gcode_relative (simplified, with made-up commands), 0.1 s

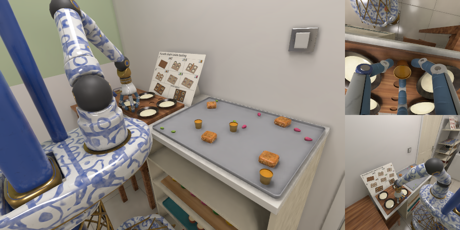R 326 331 40, -1 1 -100, 34 94 1, 45, tips 0 -31 146, 27 15 147, -26 15 146. Base. Camera -90 -569 460, 54 70 -46, 75 -65 -11

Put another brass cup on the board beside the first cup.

G91 G1 X0.0 Y0.1 Z3.4 A0.0 B0.0 C0.0 S46.3
M100 (thumb) 0.0 -1.0 0.0
M100 (index) 0.9 0.4 0.1
M100 (middle) -1.0 0.4 0.0
